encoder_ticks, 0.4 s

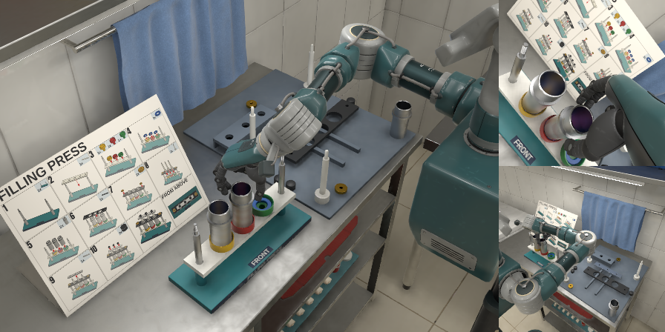R joints 94 4 -85 108 59 -91 83, 435 192 191, 0 -2 -100, 94 33 -1, 54, tips 15 12 125, 23 81 125, 7 81 125, -10 40 63, -22 40 57. Torso joints 638. Base. Camera -121 808 1036, 48 -55 -68, -76 -65 -1
3116,2088,1084,3275,2715,1009,2995,54,15,12,125,23,81,125,7,81,125,-10,40,63,-22,40,57,638,0,0,2048

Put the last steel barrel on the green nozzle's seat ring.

3140,2125,1126,3296,2755,994,2960,57,15,11,125,23,83,125,7,83,125,-10,40,65,-21,40,59,638,0,0,2048
